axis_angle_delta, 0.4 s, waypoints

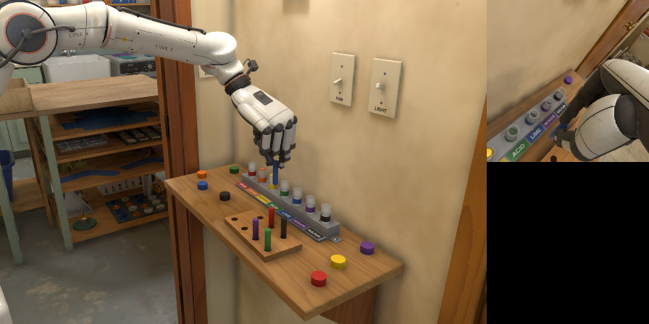R 799 -110 163, 12 3 -99, 24 -97 0, 1, tips 22 49 176, 23 79 178, 9 63 90, -14 58 80, -31 58 73. Camera 160 -786 528, 58 73 -37, 78 -62 -1

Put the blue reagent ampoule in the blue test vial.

position: 5.5 -2.2 -0.2; rotation: -0.26 -0.96 0.07 0.7; gripper: 0.0; thumb: 0.1 0.9 -0.2; index: 0.1 -0.9 -0.3; middle: 0.0 0.0 -0.1; ring: -0.1 0.3 -0.1; little: 0.0 0.1 -0.1
